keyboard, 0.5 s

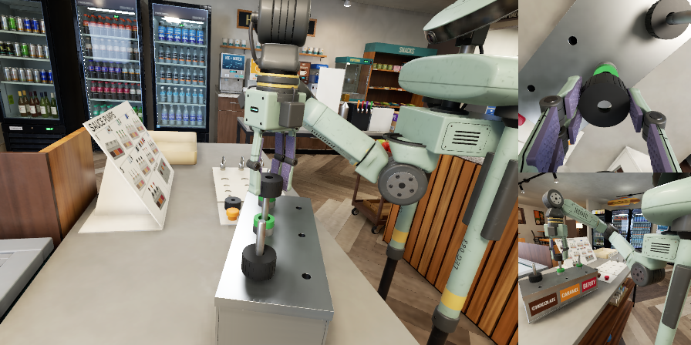R 30 175 453, 0 100 0, -76 0 -65, 46. Base. Camera 397, 3 34 94, 100 -8 0

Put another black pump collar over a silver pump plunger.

> f32 x9
